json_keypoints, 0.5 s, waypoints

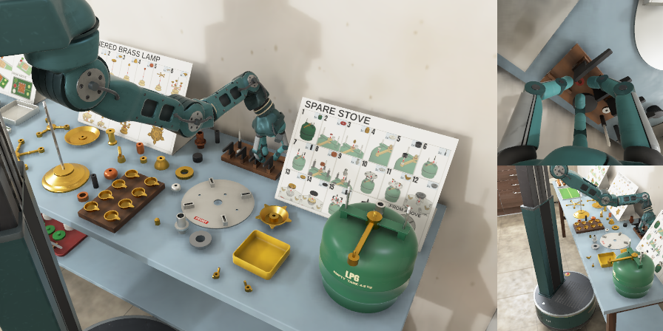R 576 260 53, 0 -1 -100, -83 56 0, 27, tips 0 -22 153, 19 11 152, -19 11 152. Base. Camera 113 -849 928, 27 75 -61, 94 -34 0
{"arm": {"points": [575.8, 260.7, 173.4, 595.3, 246.9, 53.4, 556.2, 273.1, 53.3], "thumb": [0.0, -22.1, 152.8], "index": [18.9, 10.9, 152.3], "middle": [-18.7, 10.8, 152.3]}, "base": [0.0, 0.0, 0.000]}

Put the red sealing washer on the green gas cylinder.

{"arm": {"points": [576.2, 260.7, 148.6, 596.0, 246.8, 28.6, 556.3, 273.1, 28.5], "index": [19.2, 11.0, 152.4], "middle": [-19.1, 10.9, 152.4]}}
